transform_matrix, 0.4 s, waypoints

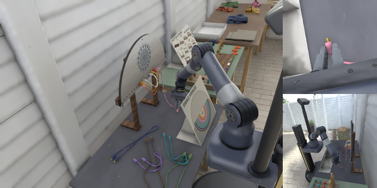R 467 -239 59, -4 44 -90, 100 7 -1, 13. Base. Camera 28 868 1040, 45 -69 -57, -87 -48 -10
matrix: -0.064 0.997 -0.039 0.467 0.893 0.074 0.444 -0.239 0.445 -0.007 -0.895 0.059; gripper: 0.013
base: 0.000 0.000 0.000

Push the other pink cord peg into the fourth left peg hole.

matrix: -0.064 0.997 -0.040 0.466 0.892 0.076 0.445 -0.240 0.447 -0.007 -0.894 0.077; gripper: 0.000
